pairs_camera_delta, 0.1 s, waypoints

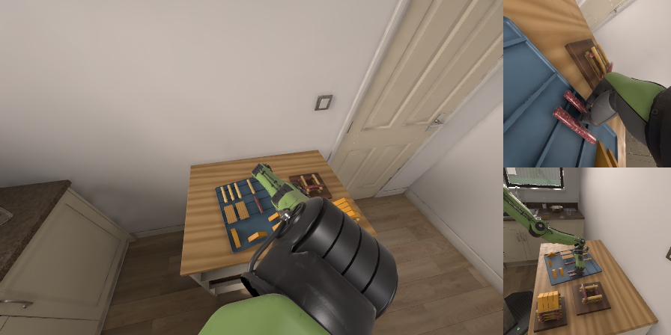R 164 161 921, 15 89 44, 94 -26 21, 3, tips 15 34 124, 16 59 126, 7 44 69, -10 40 61. Base. Head -52 46. Camera 798, 0 -69 -72

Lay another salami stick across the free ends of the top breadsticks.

position x=+0 y=+0 z=+0 rotation rx=+0.0 ry=+0.1 rz=-0.1 grip=-3 thumb thumb_x=+1 thumb_y=+7 thumb_z=-2 index index_x=+1 index_y=-8 index_z=-2 middle middle_x=+0 middle_y=+0 middle_z=-3 ring ring_x=+0 ring_y=+1 ring_z=-2 | base forward=+0 left=+0 turn_left=-0.1 | head pan=+1.0 tilt=+0.0
